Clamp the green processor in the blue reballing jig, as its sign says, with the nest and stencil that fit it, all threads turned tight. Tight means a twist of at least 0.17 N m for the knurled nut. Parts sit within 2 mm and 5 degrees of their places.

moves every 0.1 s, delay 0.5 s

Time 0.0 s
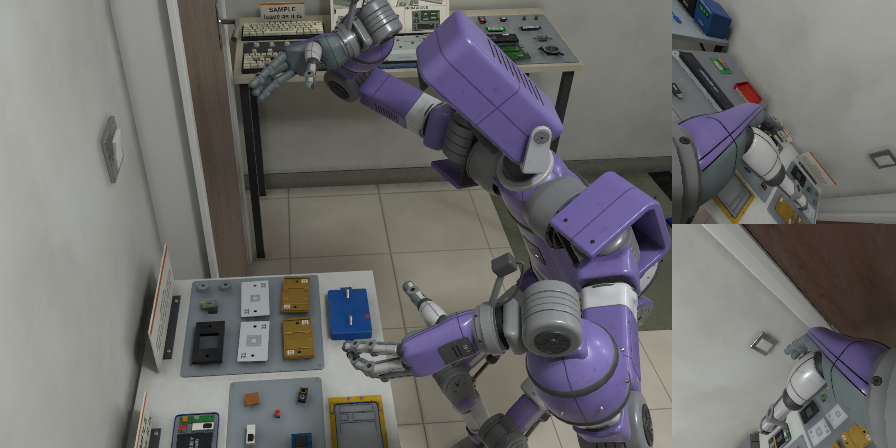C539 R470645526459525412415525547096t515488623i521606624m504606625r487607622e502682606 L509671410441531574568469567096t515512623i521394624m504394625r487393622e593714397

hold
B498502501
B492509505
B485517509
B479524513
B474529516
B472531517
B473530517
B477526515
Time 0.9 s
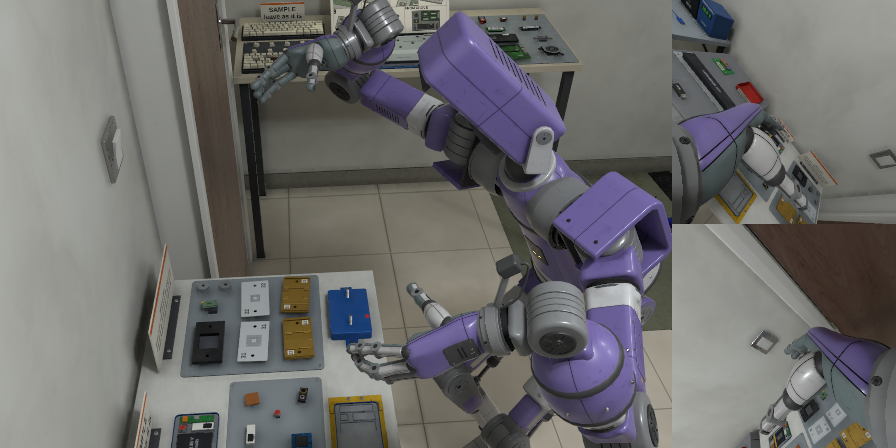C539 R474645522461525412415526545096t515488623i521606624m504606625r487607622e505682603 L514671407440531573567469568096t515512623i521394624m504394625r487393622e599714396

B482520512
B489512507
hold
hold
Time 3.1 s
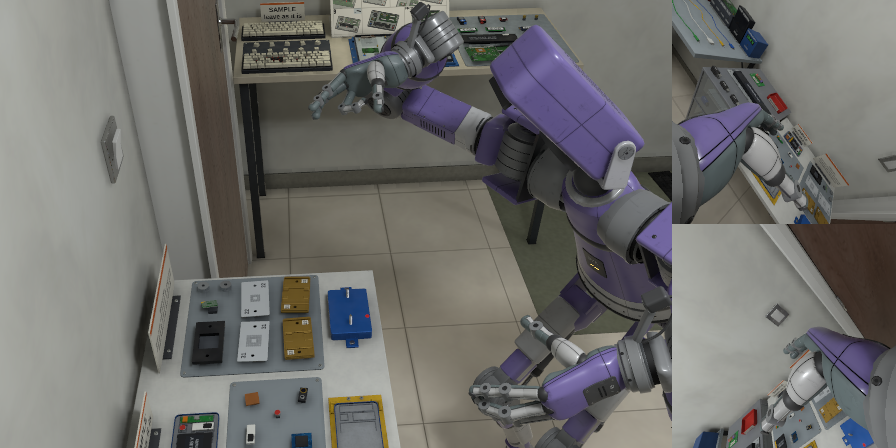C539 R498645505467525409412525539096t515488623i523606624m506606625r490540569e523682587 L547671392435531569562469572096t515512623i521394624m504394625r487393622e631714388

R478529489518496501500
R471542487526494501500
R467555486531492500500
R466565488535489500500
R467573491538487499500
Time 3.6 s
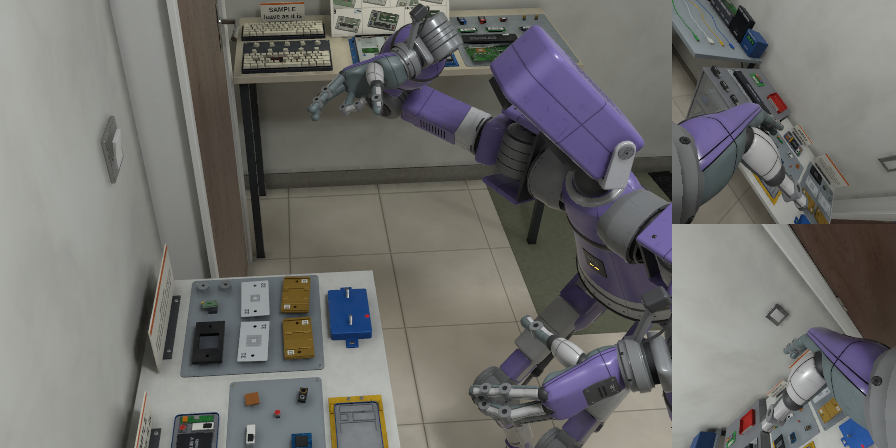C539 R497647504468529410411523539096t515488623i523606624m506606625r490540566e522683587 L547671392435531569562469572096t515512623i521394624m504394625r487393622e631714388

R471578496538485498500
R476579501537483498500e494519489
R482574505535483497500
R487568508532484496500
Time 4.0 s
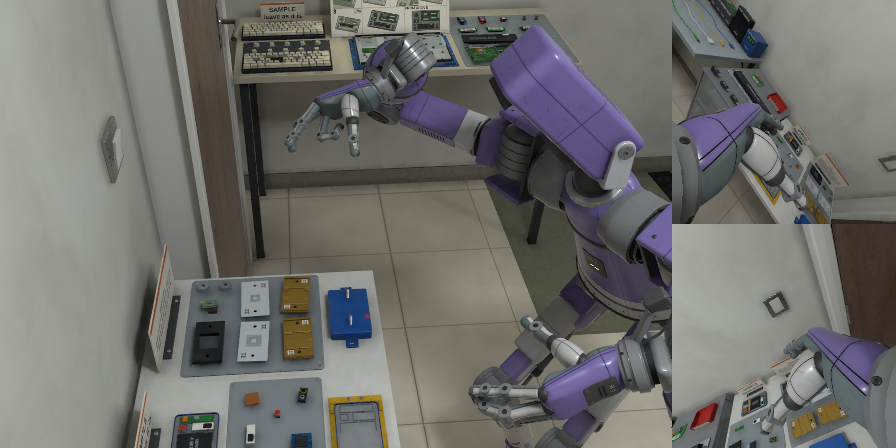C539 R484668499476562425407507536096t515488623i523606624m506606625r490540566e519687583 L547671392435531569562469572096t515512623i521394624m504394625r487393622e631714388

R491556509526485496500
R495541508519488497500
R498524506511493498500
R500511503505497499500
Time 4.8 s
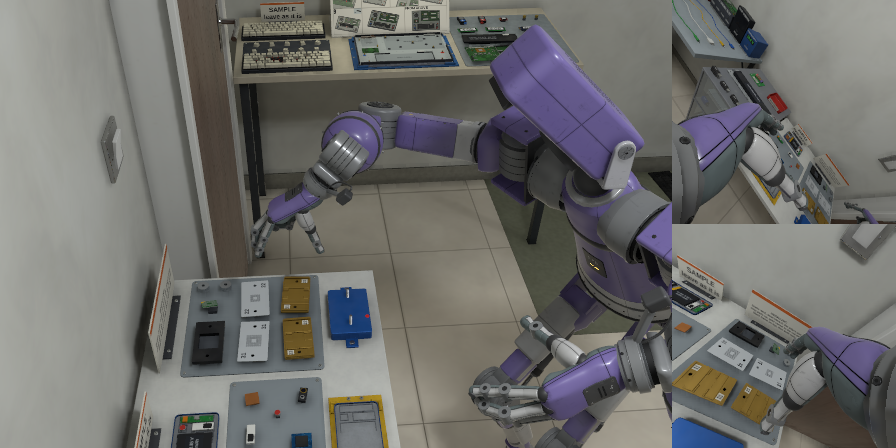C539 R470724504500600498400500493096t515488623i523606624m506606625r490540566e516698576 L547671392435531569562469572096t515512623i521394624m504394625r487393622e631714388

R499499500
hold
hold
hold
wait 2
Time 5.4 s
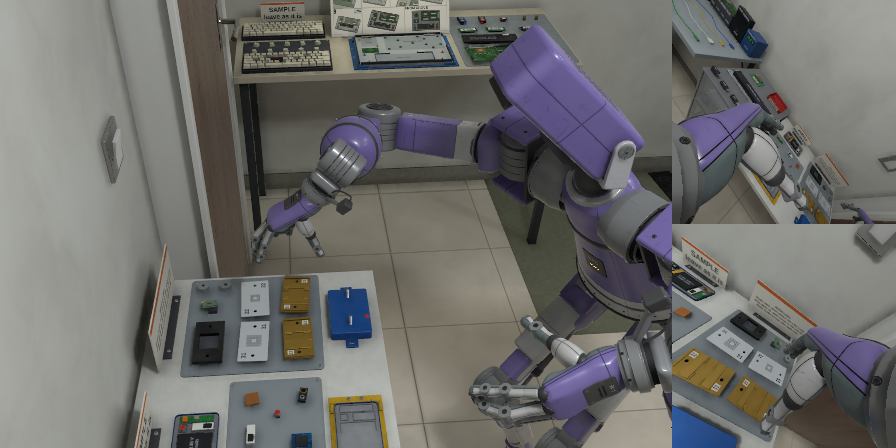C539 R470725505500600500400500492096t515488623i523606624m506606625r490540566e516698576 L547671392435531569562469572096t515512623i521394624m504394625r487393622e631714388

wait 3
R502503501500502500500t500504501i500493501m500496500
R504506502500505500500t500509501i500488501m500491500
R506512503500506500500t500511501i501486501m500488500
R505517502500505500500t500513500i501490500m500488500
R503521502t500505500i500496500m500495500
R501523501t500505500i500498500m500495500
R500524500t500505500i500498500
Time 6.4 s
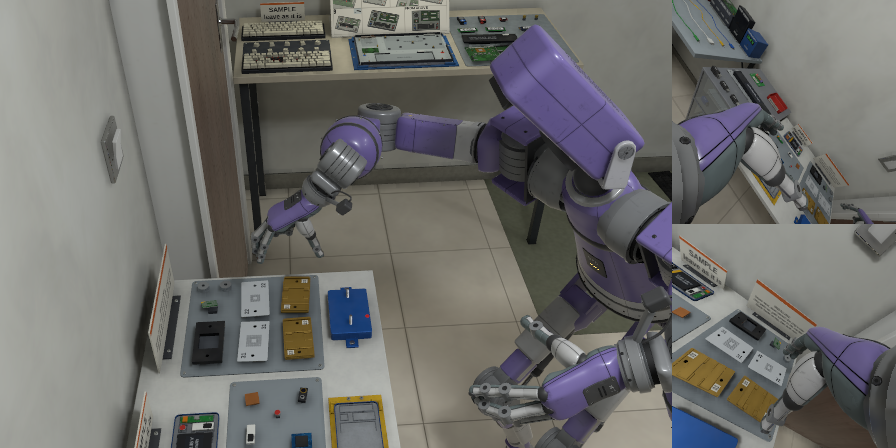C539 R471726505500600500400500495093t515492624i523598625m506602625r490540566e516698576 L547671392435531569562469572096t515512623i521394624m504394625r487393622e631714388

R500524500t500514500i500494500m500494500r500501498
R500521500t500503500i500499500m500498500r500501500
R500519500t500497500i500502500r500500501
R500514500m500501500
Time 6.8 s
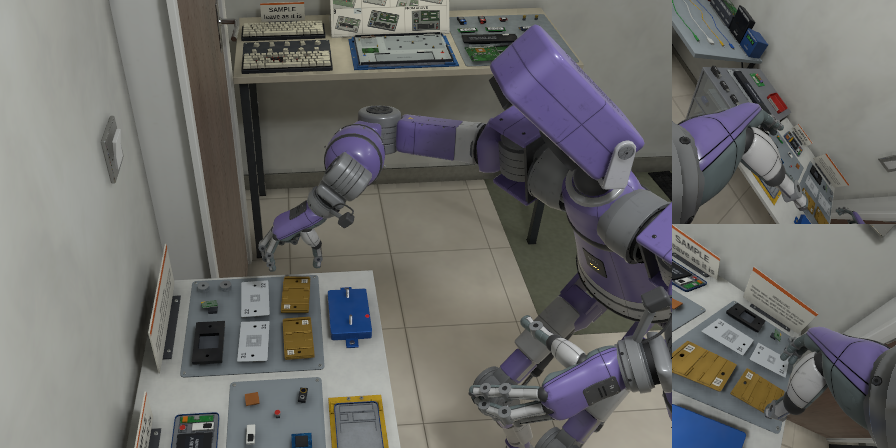C539 R472735506500600500400500500073t515503624i524589626m506591625r490540566e517701578 L547671392435531569562469572096t515512623i521394624m504394625r487393622e631714388

R500509500
R500504500
hold
hold
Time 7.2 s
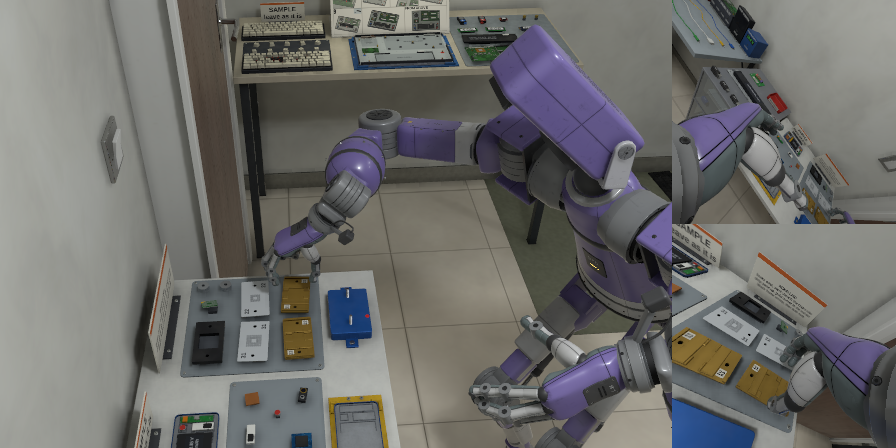C539 R472744506500600500400500500063t515509624i524587626m506587625r490541566e518704579 L547671392435531569562469572096t515512623i521394624m504394625r487393622e631714388

hold
R500504500
R500508500
R500511500
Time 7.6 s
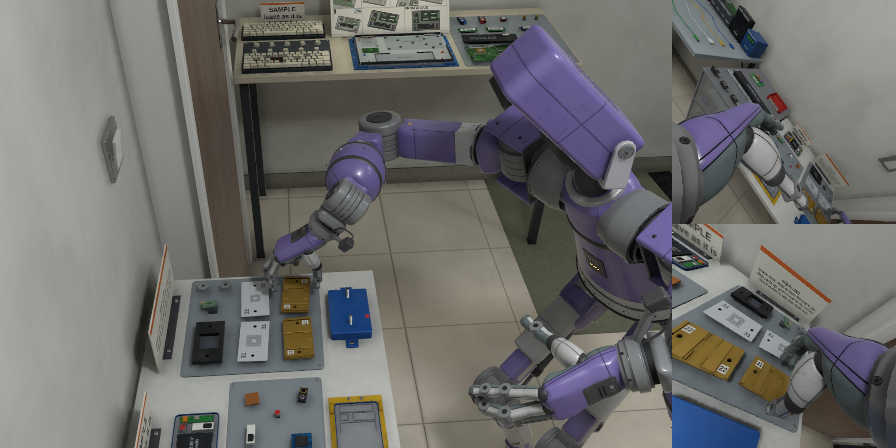C539 R472746506500600500400500500067t515506624i524588626m506588625r490540567e518705579 L547671392435531569562469572096t515512623i521394624m504394625r487393622e631714388

R500511500
R500510500
R500509500
R500507500
R500504500
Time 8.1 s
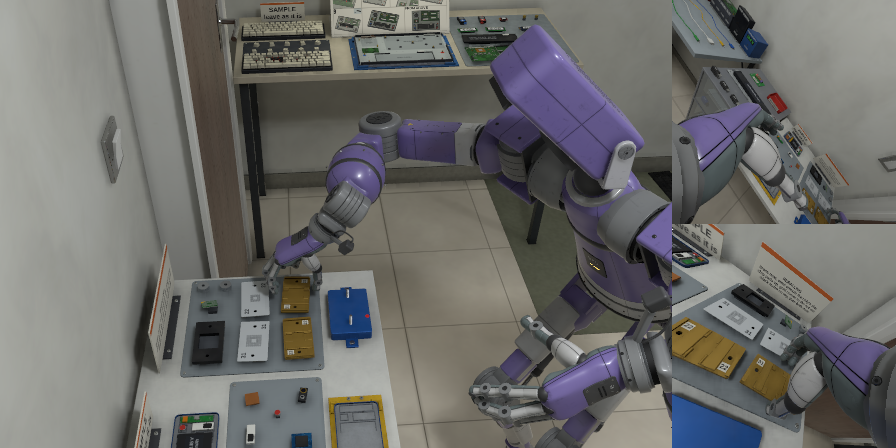C539 R472749506500600500400500500067t515506624i524588626m506588625r490540567e518706579 L547671392435531569562469572096t515512623i521394624m504394625r487393622e631714388

hold
Rm501501500
hold
Rt500499500
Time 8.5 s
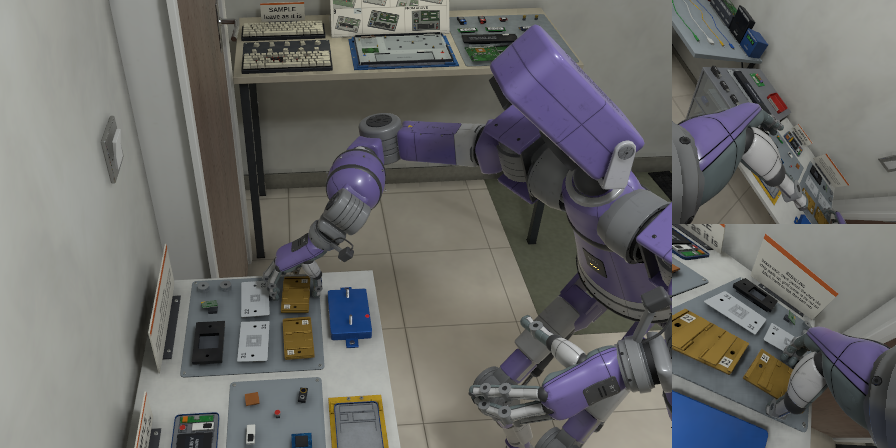C539 R472753506500600500400500500067t515506624i524588626m506588625r490540567e519707579 L547671392435531569562469572096t515512623i521394624m504394625r487393622e631714388

Rt500503500i500498500m500498501
R500499500t500505500i500496500m500495501
R501497500i500496500
Rt500505500i500496500m500495500
R500498500t500504500i500495500m500495500
Rt500504500m500494500
Rt500499500i500495500m500498500
Ri500495500m500500499
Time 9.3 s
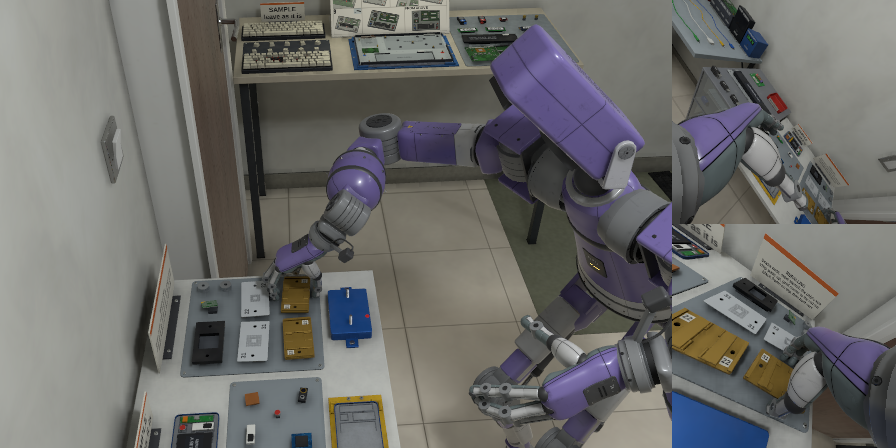C539 R472753506500600500400500500062t515509624i524586626m506585626r490540567e519707579 L547671392435531569562469572096t515512623i521394624m504394625r487393622e631714388

Rt500503500i500499500m500497499r500500499
Rt500512499i499498499m500494498r500500498
Rt501519498i499495499m500491498r500500497
R500498500t501519497i499493499r500500497
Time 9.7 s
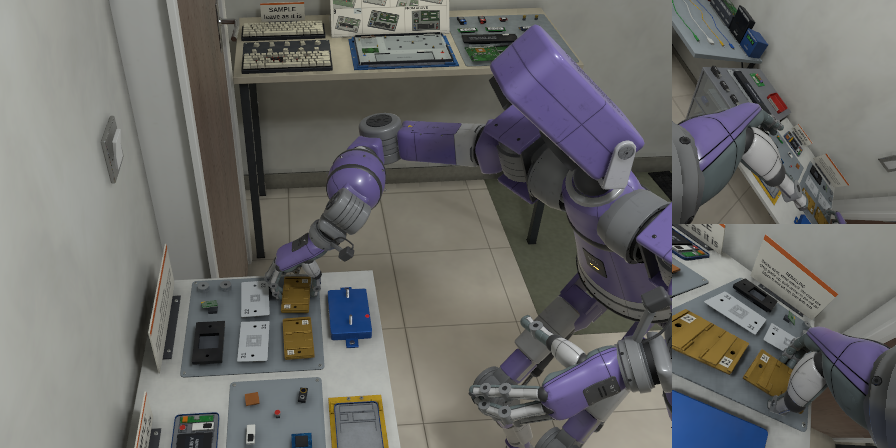C539 R472752506500600500400500500054t515512624i524581626m506580626r490540567e519707579 L547671392435531569562469572096t515512623i521394624m504394625r487393622e631714388

R500496500t501519497i500491499m499490498r500500497
R500493500r500500497
R500491500r500500497
R500490500i499491499r500500497
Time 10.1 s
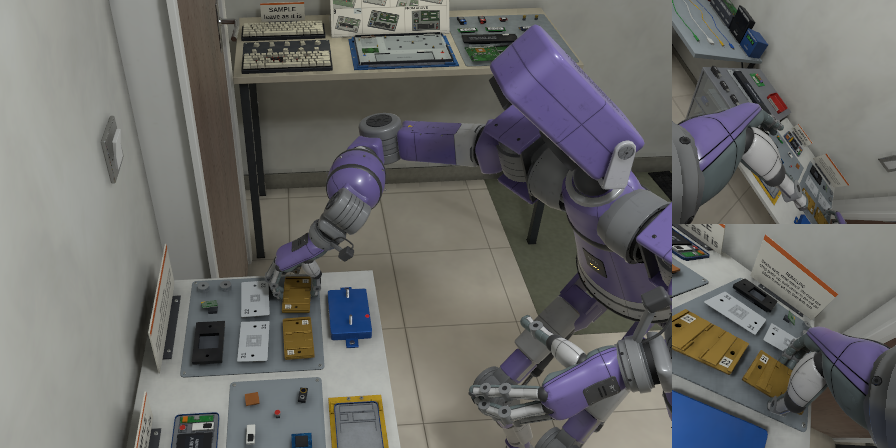C539 R472752506500600500400500500052t515512624i524580625m507579625r490540565e519707579 L547671392435531569562469572096t515512623i521394624m504394625r487393622e631714388

R500491500
R500492500r500501497
R500494500
hold
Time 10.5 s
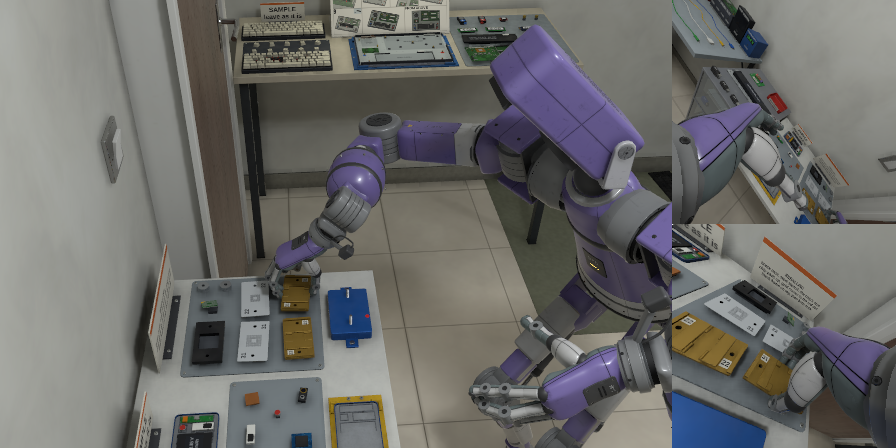C539 R472750506500600500400500500051t516513624i524579625m506579625r490540561e518706579 L547671392435531569562469572096t515512623i521394624m504394625r487393622e631714388

R500499500t500518498m500490498r500501499
hold
hold
R504498498
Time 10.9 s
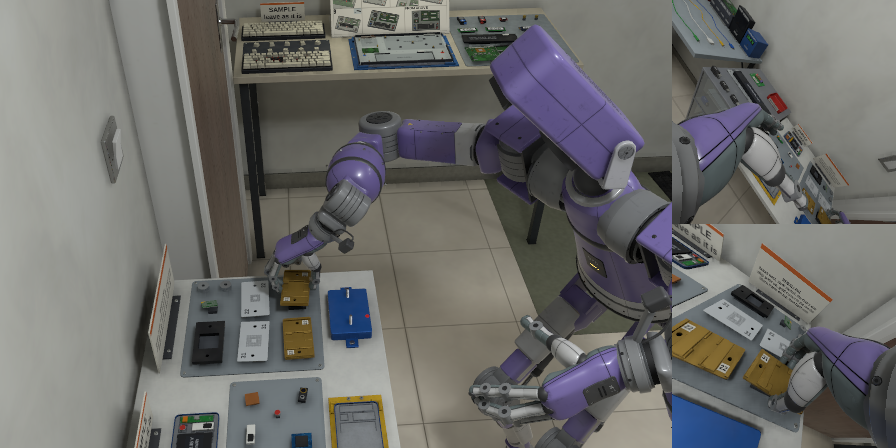C539 R472746506500600500400500500051t516513624i524579625m506579625r490541558e518705579 L547671392435531569562469572096t515512623i521394624m504394625r487393622e631714388

R510495495500499500500
R521492490500498500500
R530490486500497500500
R538489482501496500500
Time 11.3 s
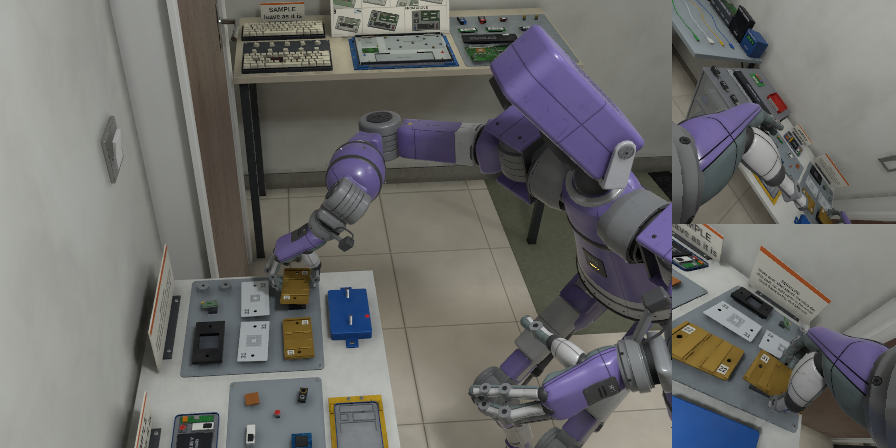C539 R472746506500600500400500500051t515513624i524579625m506579625r490542556e518705579 L547671392435531569562469572096t515512623i521394624m504394625r487393622e631714388

R542491480501496499500
R538494482501496499500
R531497486500497499500
R521501490500498499500
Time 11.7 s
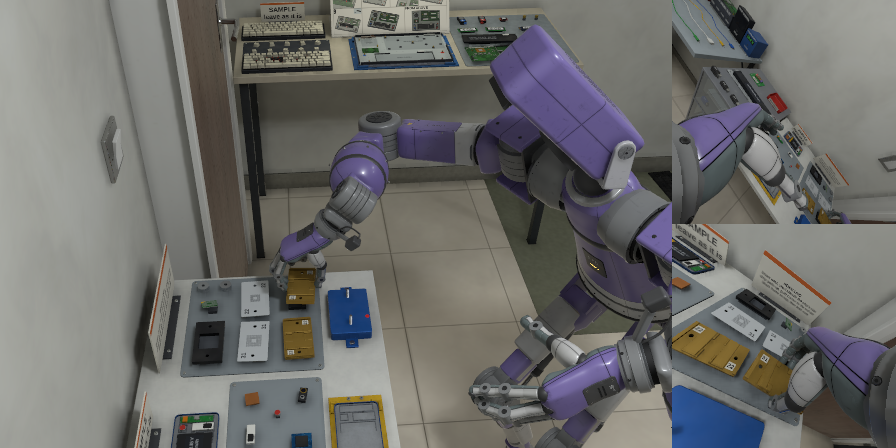C539 R479744503500600500400500498051t515513624i524579625m506579625r490542556e517705577 L547671392435531569562469572096t515512623i521394624m504394625r487393622e631714388

R512503494
R505505497
R501505499500499500500
R500505500
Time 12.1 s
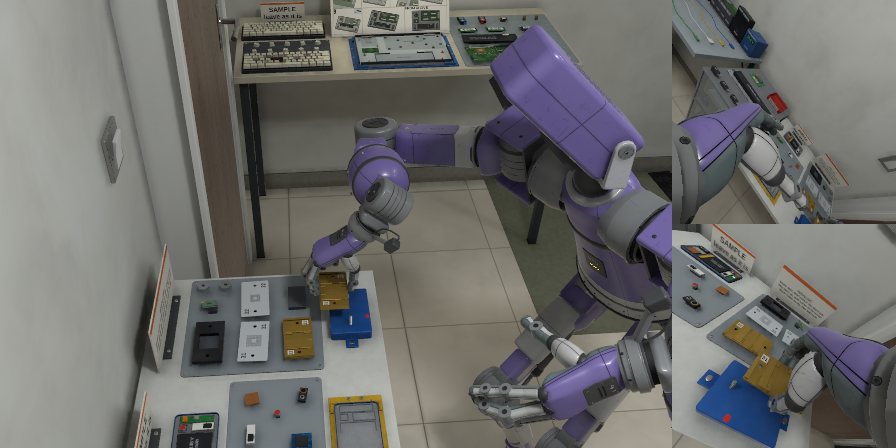C539 R495740495500600501400500492051t515513624i524579625m506579625r490542556e515706571 L547671392435531569562469572096t515512623i521394624m504394625r487393622e631714388

R500503501
hold
R499500500
hold
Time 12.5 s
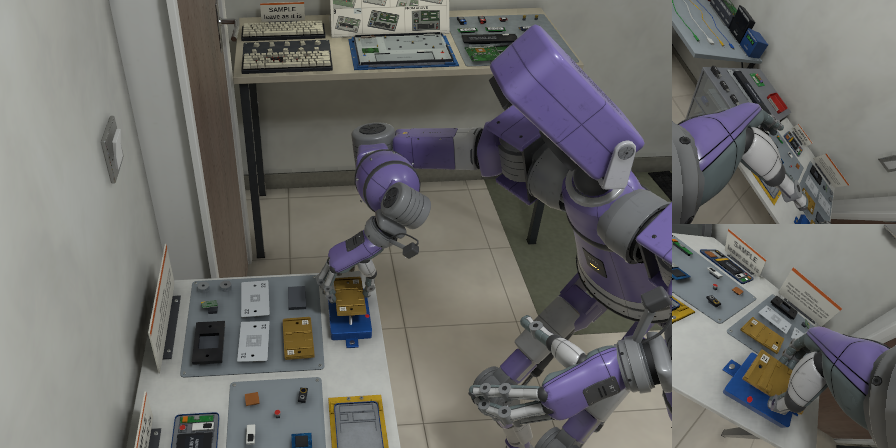C539 R499742493501600501400501491051t515513624i524579625m506579625r490542556e514707569 L547671392435531569562469572096t515512623i521394624m504394625r487393622e631714388

hold
hold
hold
hold
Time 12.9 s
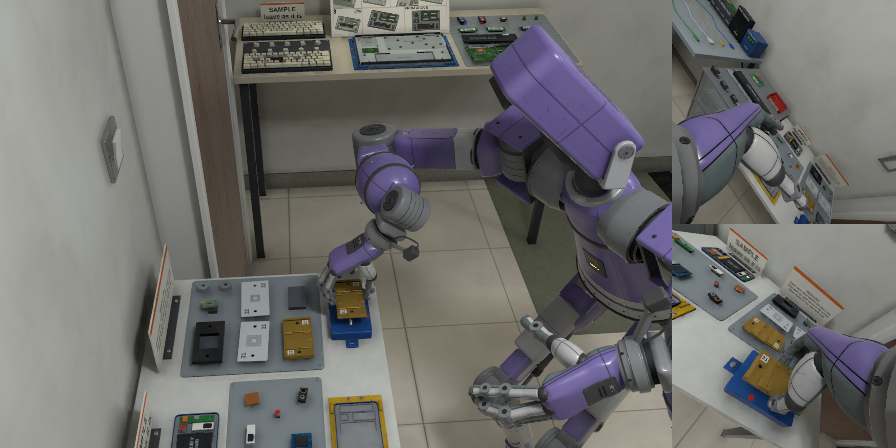C539 R499743493500600501400501490051t515513624i524579625m506579625r490542556e515707569 L547671392435531569562469572096t515512623i521394624m504394625r487393622e631714388

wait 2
R500500499501501500500
hold
R500501498500501500500
R500501499500501500500
R500502500
R500502500
R500502500
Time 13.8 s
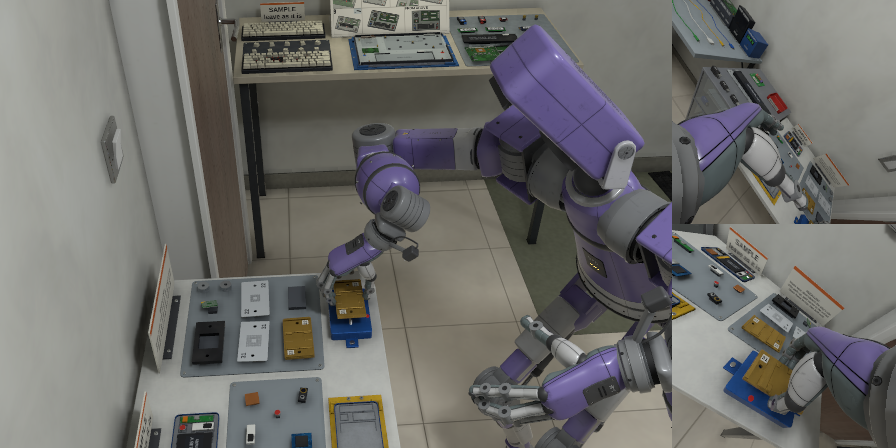C539 R499743493501600502400501491051t515513624i524579625m506579625r490542556e514708568 L547671392435531569562469572096t515512623i521394624m504394625r487393622e631714388

R500502500
R500502500
R500502500
hold
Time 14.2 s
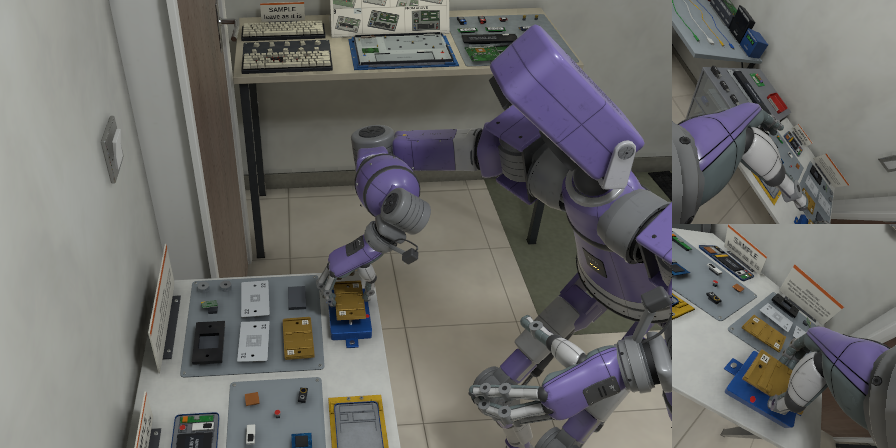C539 R499744493501600502400501492051t515513624i524579625m506579625r490542556e514708568 L547671392435531569562469572096t515512623i521394624m504394625r487393622e631714388

hold
hold
R500503500
R500506500
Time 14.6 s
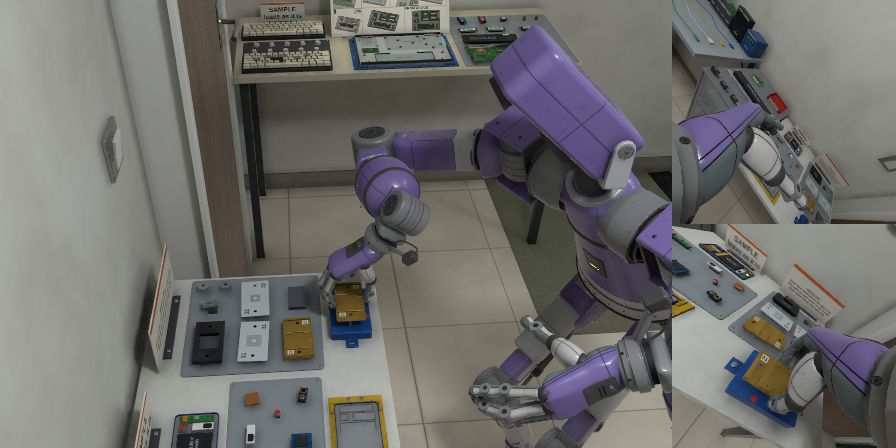C539 R499745493501600502400501492051t515513624i524579625m506579625r490542556e514708568 L547671392435531569562469572096t515512623i521394624m504394625r487393622e631714388

R500507500
R500507500
R500506500
R500504500
R500503500
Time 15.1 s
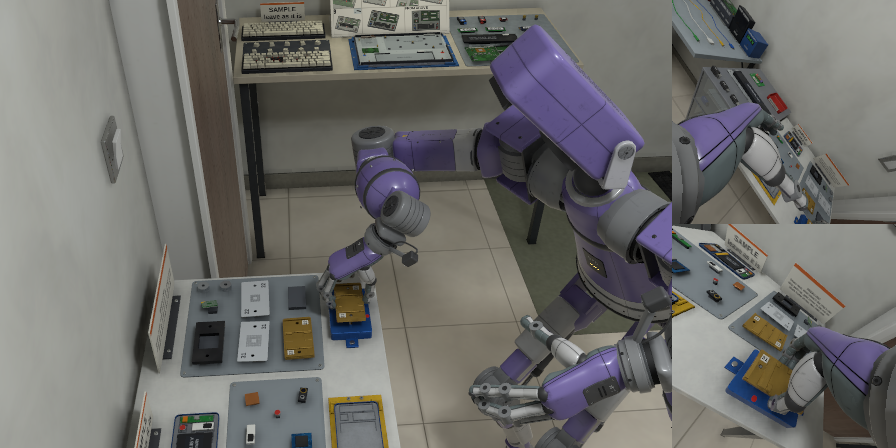C539 R499746493501600502400501492051t515513624i524579625m506579625r490542556e514709568 L547671392435531569562469572096t515512623i521394624m504394625r487393622e631714388

hold
hold
Rt501509499i500496500m500495499
R500501500t501500500i500499500m500499500
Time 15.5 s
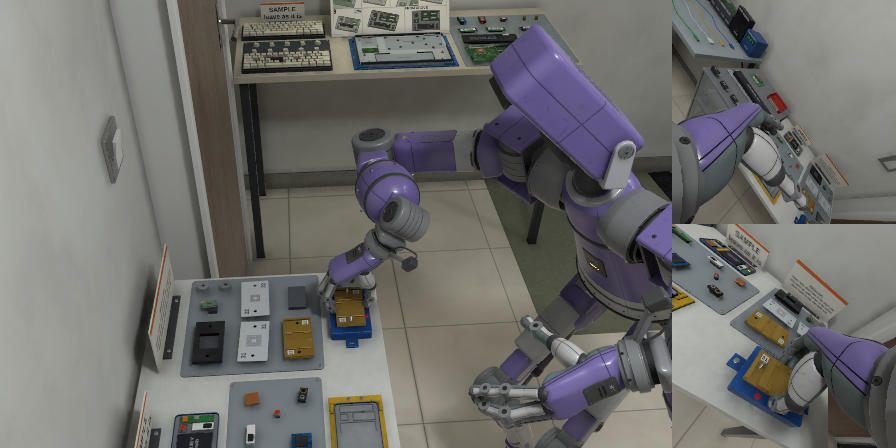C539 R499748493501600502400501492051t515513624i524579625m506579625r490542556e515710569 L547671392435531569562469572096t515512623i521394624m504394625r487393622e631714388

Rt500499500i500501500m500501500
R500500500t500499500i500502500m500502500
R500497500t500499500i500503500m500503500
R500493500t500498500i500503500m500503500
R500489500t500494500i500507500m500507500r500499504
R499486501r500499505
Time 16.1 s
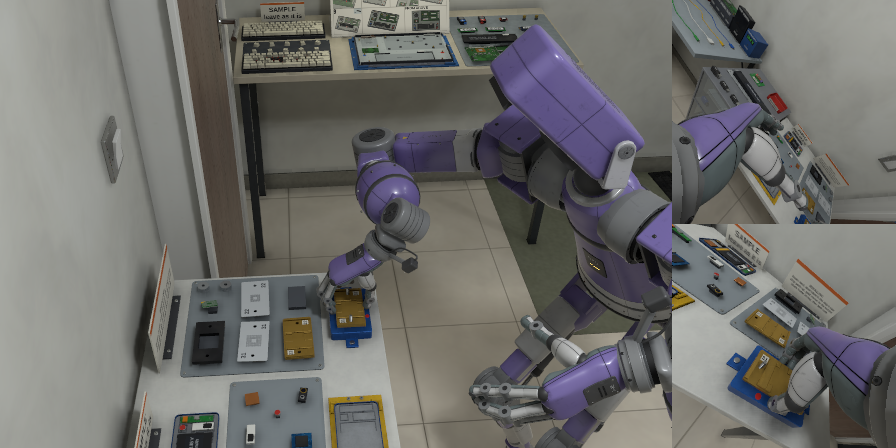C539 R499749493500600502400500492053t515511624i524579625m506579625r490542556e515710569 L547671392435531569562469572096t515512623i521394624m504394625r487393622e631714388

R495485502499501500500t500497500r500498506
R492486503m500502500r500499505
R492489503r500500504
R495493503499500501500r500500503
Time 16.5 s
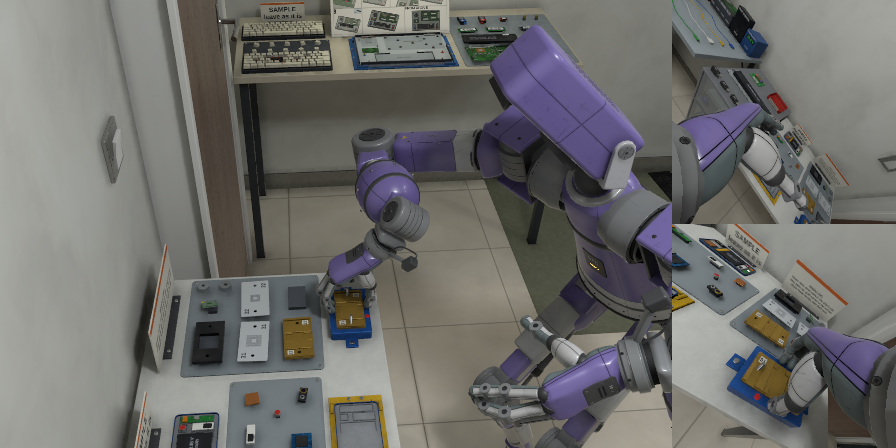C539 R499747493500600502400501492058t515509625i524582625m506583625r490542556e515709568 L547671392435531569562469572096t515512623i521394624m504394625r487393622e631714388

R498497501
R499499500
hold
R500500500
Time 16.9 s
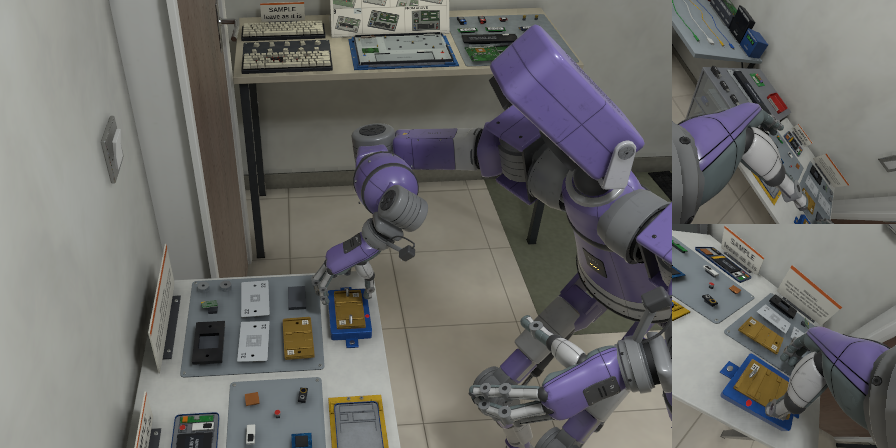C539 R497741494500600501400500493068t515505625i524588625m506588625r490540564e514706569 L547671392435531569562469572096t515512623i521394624m504394625r487393622e631714388

hold
hold
hold
hold
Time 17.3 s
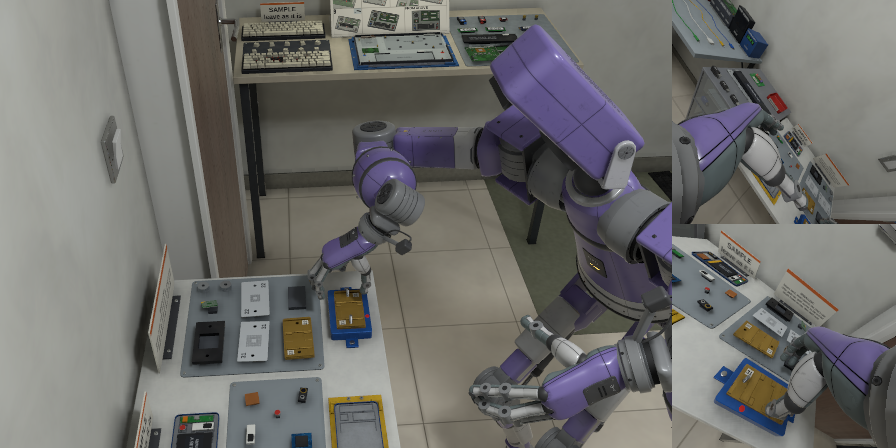C539 R496740494500600500400500493068t515505625i524588625m506588625r490540566e515706570 L547671392435531569562469572096t515512623i521394624m504394625r487393622e631714388

R500501500
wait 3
Ri500502500m500499500
Rt500496500i498506501m499489498
Rt500490500i495512500m499467481
Rt500485499i493514499m500460463
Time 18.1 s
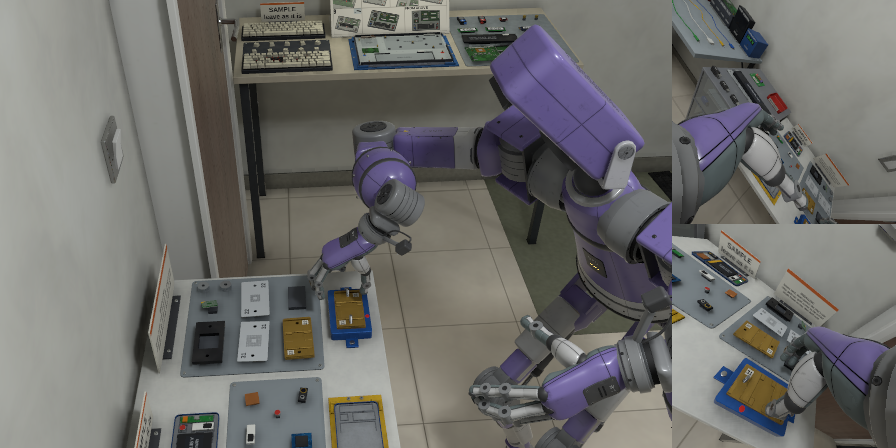C539 R496740494500600500400500493068t515505625i524588625m506588625r490540566e515706570 L547671392435531569562469572096t515512623i521394624m504394625r487393622e631714388

Rt500487498i493511498m501472458
Ri496505498m501488473
hold
Rm500499494
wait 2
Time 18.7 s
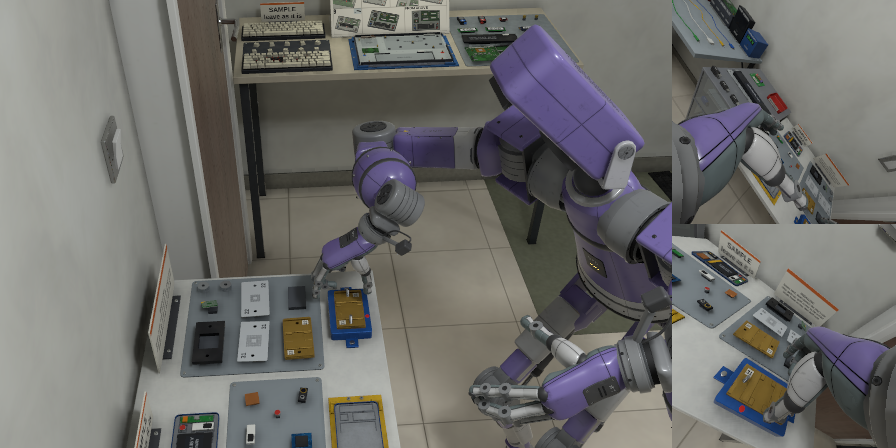C539 R496740494500600500400500493069t515492624i518603625m505550597r490540566e515706570 L547671392435531569562469572096t515512623i521394624m504394625r487393622e631714388

Rm500500499
hold
Rt500502501i500498501
R497500501t500512502i500487502
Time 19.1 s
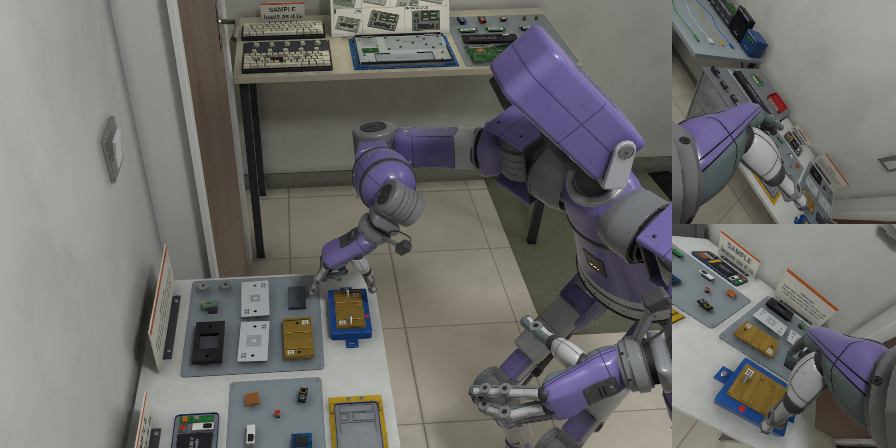C539 R496740494500600500400500493072t515488623i515606623m506544576r490540566e515706570 L547671392435531569562469572096t515512623i521394624m504394625r487393622e631714388

R491500501499499500500t500516501i500482497
R479500503497498500500t500514498
R466500504495497501500t500509493i500489488
R455500505494496501500t500510487i501489486
R449500505493495501500t501510485i501489489
R445500506493495501500t501511489i500497495
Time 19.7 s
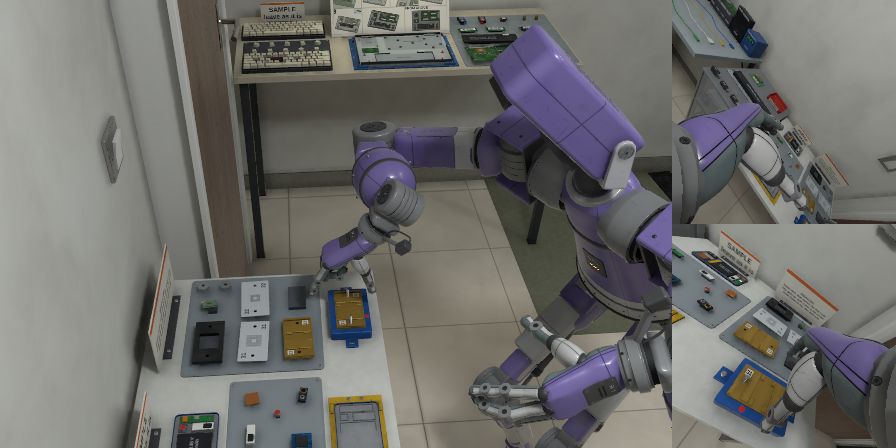C539 R495740494500600500400500493060t515495625i515597625m506544575r490540566e515706571 L547671392435531569562469572096t515512623i521394624m504394625r487393622e631714388

R444499506493495501500t500505494i500498498
R443500506493496501500t500503498
R443501506493496501500
R444502505493495501500t501504499i501496499m500500498r500500499
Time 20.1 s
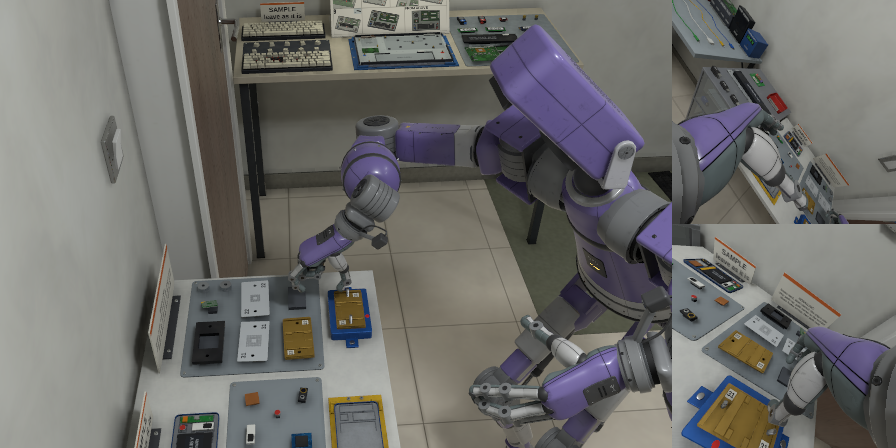C539 R480740495499600493401499488035t515511615i516578611m506544575r490540566e517705576 L547671392435531569562469572096t515512623i521394624m504394625r487393622e631714388

R444505505493495501500t500501500i500498500m500500499r499500500
R450509505493496501500t501504499i501495499m500500498r500500498
R460513504494497501500t500499501i500502501m500500501r500500501
R474514502496498502500
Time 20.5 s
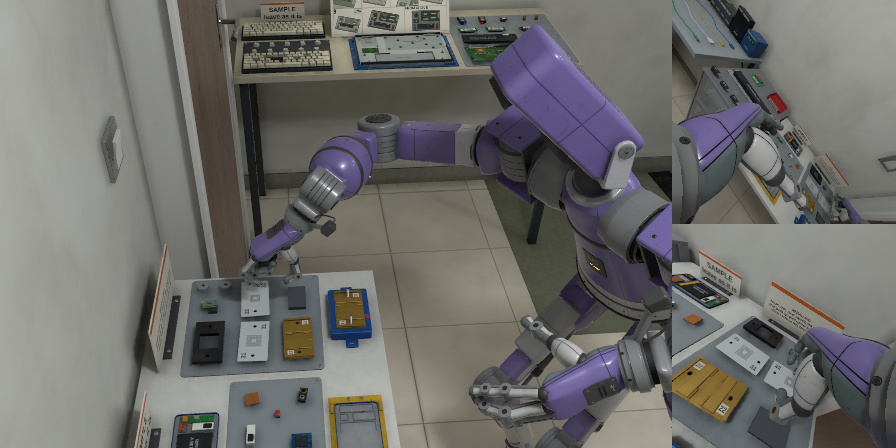C539 R456740498500599483402497481026t516519606i516575607m506544575r490540566e516706575 L547671392435531569562469572096t515512623i521394624m504394625r487393622e631714388

R487514500498499501500
R495512500499499501500t500499500
R498509500
R500505499
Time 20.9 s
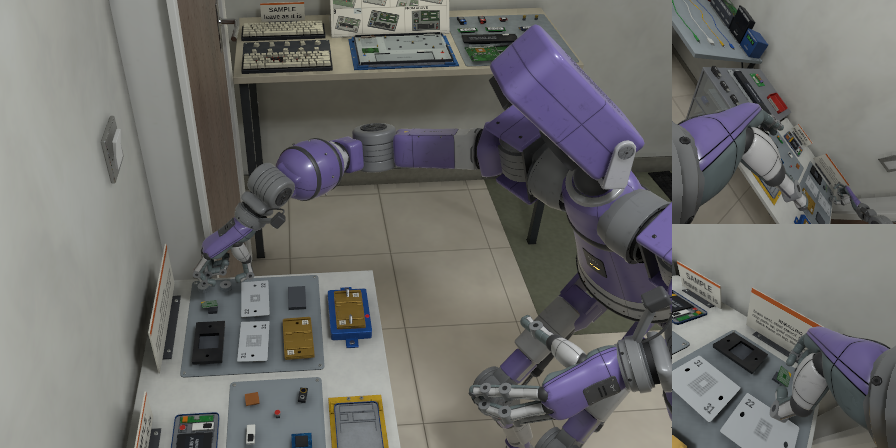C539 R434743499502597474403495475021t516522606i517571607m506544573r490540565e513707566 L547671392435531569562469572096t515512623i521394624m504394625r487393622e631714388

hold
R500500500
hold
hold
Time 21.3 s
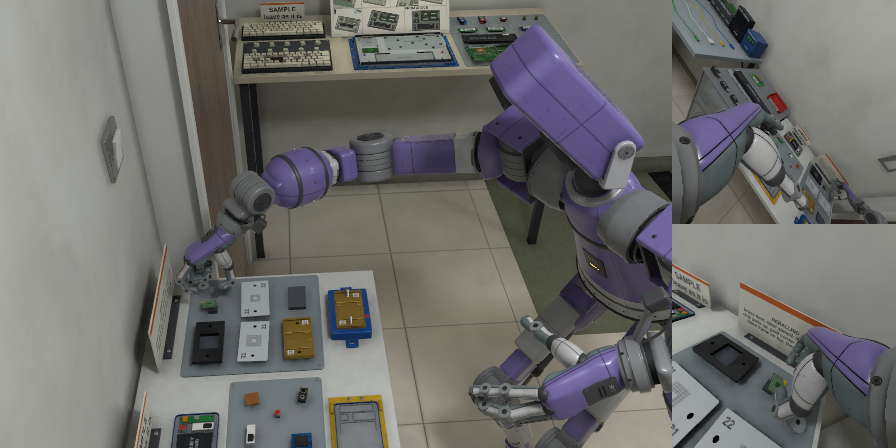C539 R429748500501596472404493473024t516520607i517574608m506544574r490540566e513709563 L547671392435531569562469572096t515512623i521394624m504394625r487393622e631714388

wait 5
R500504499
R501508498
R501511497499501500500
R500511496
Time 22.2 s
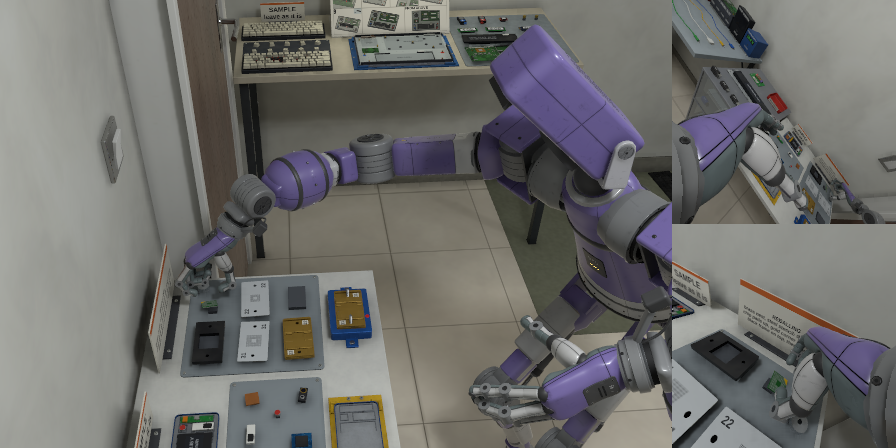C539 R429749500501596472404493473024t516520607i517574608m506544574r490540566e513710563 L547671392435531569562469572096t515512623i521394624m504394625r487393622e631714388

R500510497
R500508498
R500506499
R500504499
hold
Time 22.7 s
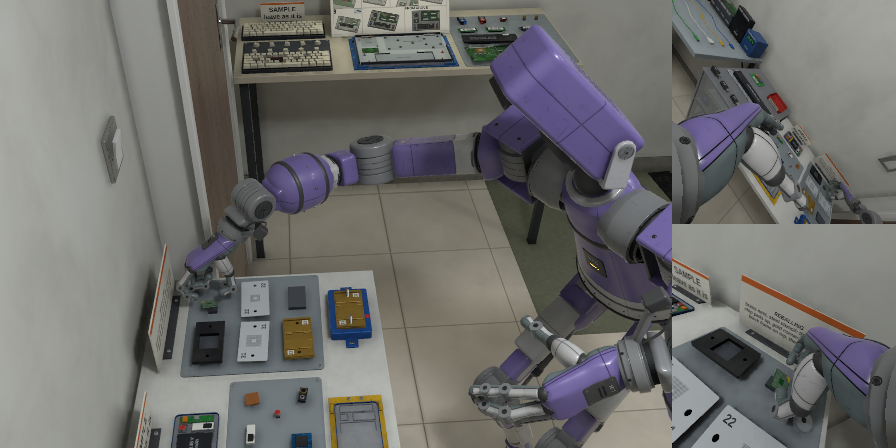C539 R429752499500596471404492474024t516520607i517574608m506544574r490540566e513711563 L547671392435531569562469572096t515512623i521394624m504394625r487393622e631714388

hold
hold
Rt501505500i500495500
hold
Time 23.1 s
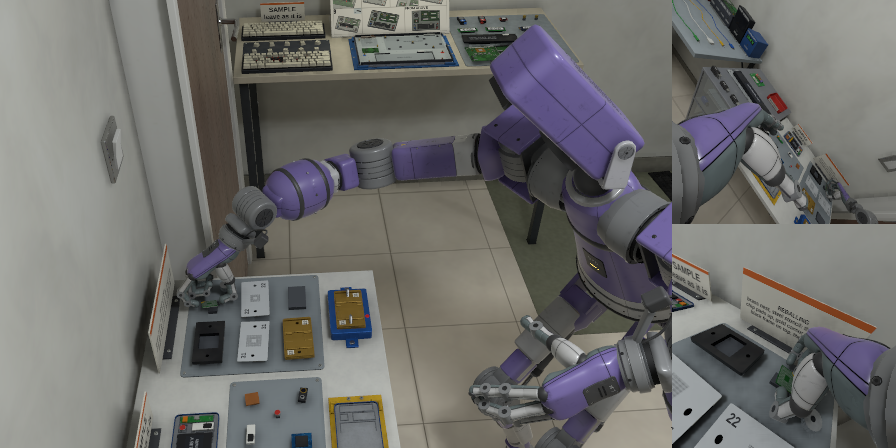C539 R429755498500596471404492474024t516520607i517574608m506544574r490540566e514712562 L547671392435531569562469572096t515512623i521394624m504394625r487393622e631714388

Ri500495500
Rt500502500i501495500
Ri501495500
Rt500502500i501495500
Rt500500499i500498499r500500499
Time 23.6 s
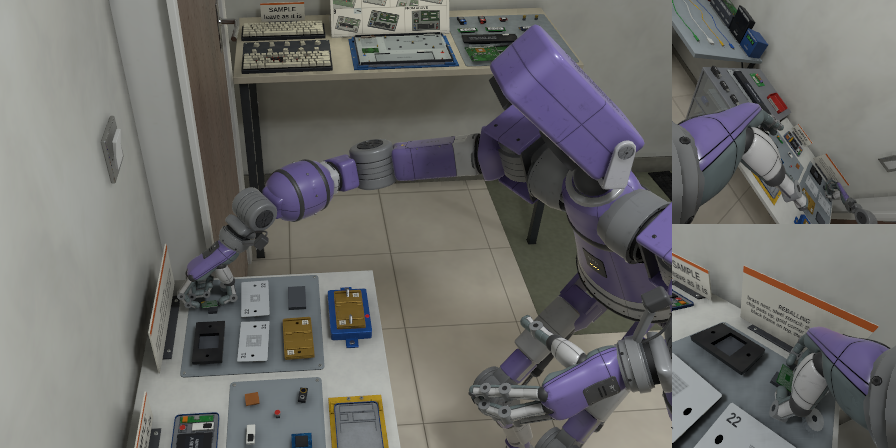C539 R429755498500596471404492474019t517523607i517570608m506544574r490540566e514712562 L547671392435531569562469572096t515512623i521394624m504394625r487393622e631714388

Rt500502499i500497498m500500497r500500497
hold
Rt500505498i501495498m500500497r500500497
Rm500500497r500500497
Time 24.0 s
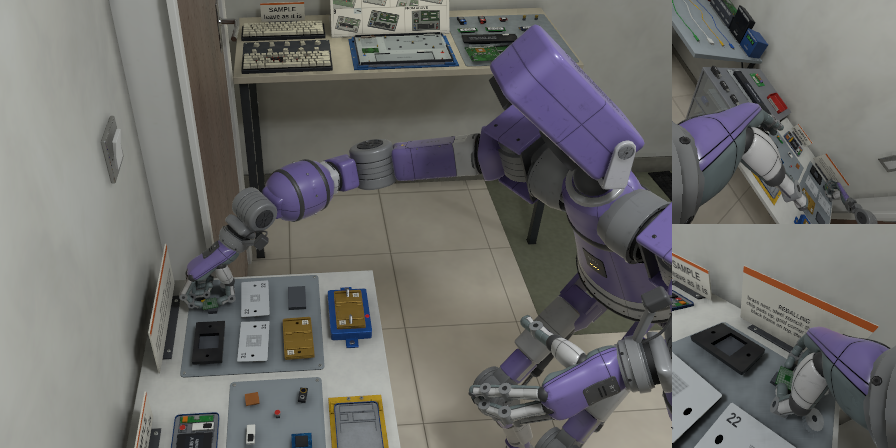C539 R429755498500596471404492474016t517525607i518566608m506544574r490540566e513712562 L547671392435531569562469572096t515512623i521394624m504394625r487393622e631714388

R500498500t500504498m500500497r500500497
R500495500m500500497r500500497
R500491500
R500490500m500500497r500501498
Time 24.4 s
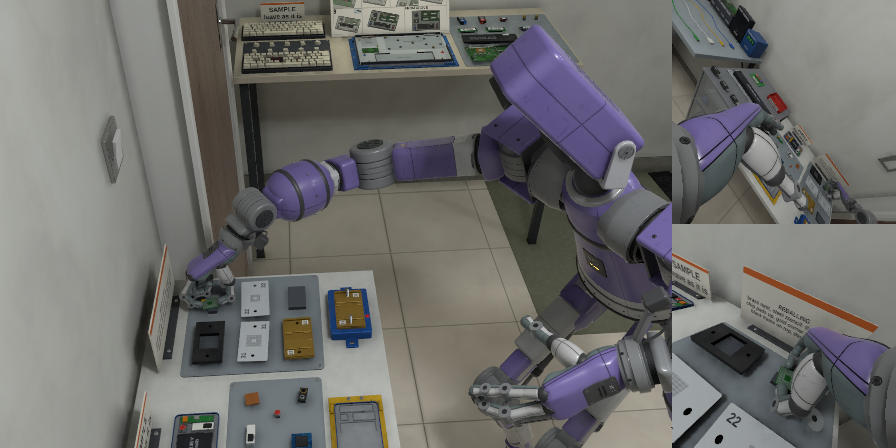C539 R429755498500596471404492474015t517525607i517567608m506544571r490540563e514712562 L547671392435531569562469572096t515512623i521394624m504394625r487393622e631714388

R500490500
R500492500
R500494500m500501498r500501499
R500496500
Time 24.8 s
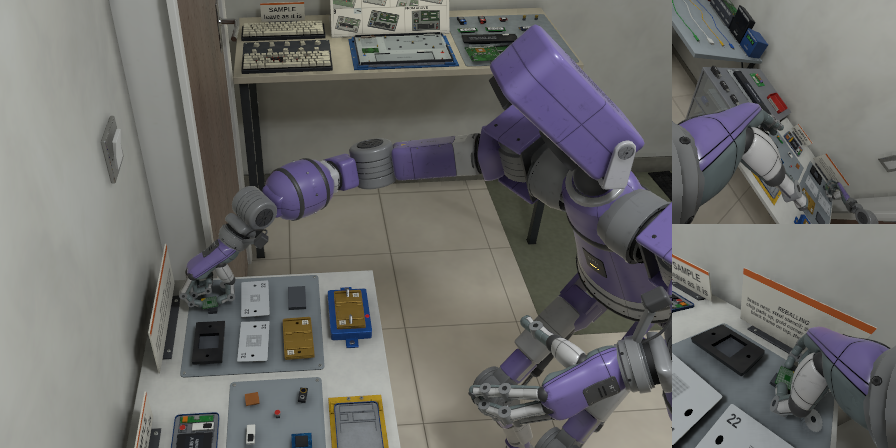C539 R429754498500596471404492474015t518525607i518567608m506544568r490540560e513712562 L547671392435531569562469572096t515512623i521394624m504394625r487393622e631714388

hold
hold
hold
R505498499501505500500
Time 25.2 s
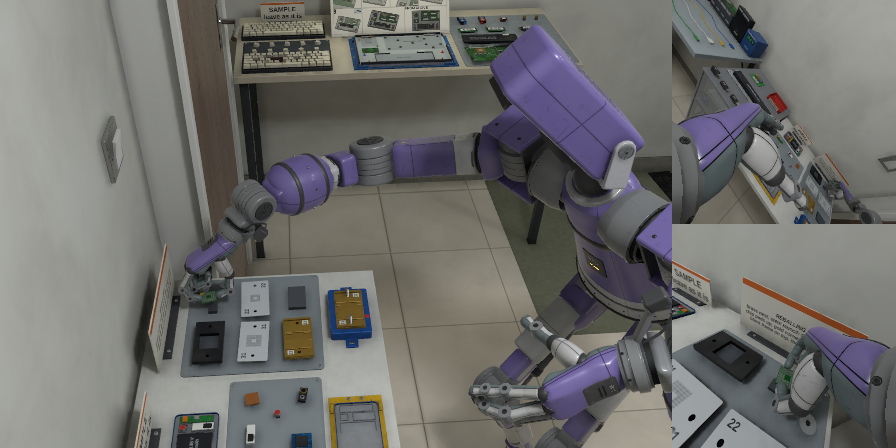C539 R429750498500596471404492474015t518526607i518567608m506544565r490541558e513710562 L547671392435531569562469572096t515512623i521394624m504394625r487393622e631714388

R513496499501513500500
R525494498503524500500
R536492497504534499500
R545492495504541499500
R551493495503544499500
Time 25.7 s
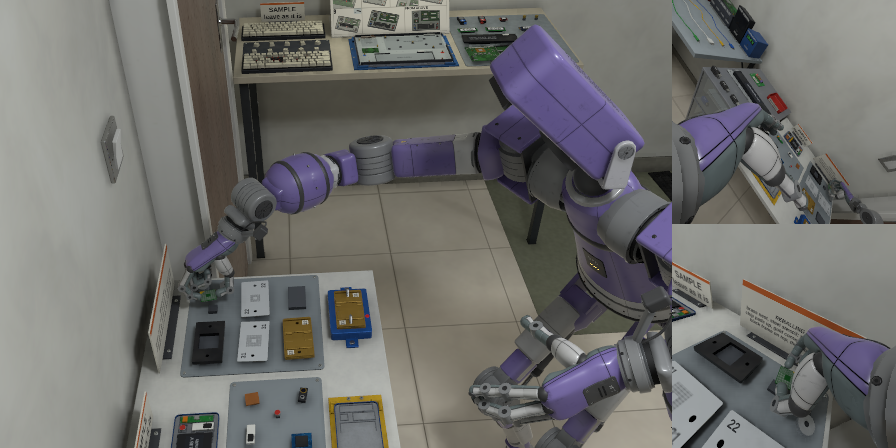C539 R429750498500596471404492475016t518526607i518567608m506545564r490542558e513710563 L547671392435531569562469572096t515512623i521394624m504394625r487393622e631714388

R553496495503544499500e493502471
R553498495504543497500e490492462
R545499495504537497500e490483464
R535500495503528497500e491468471
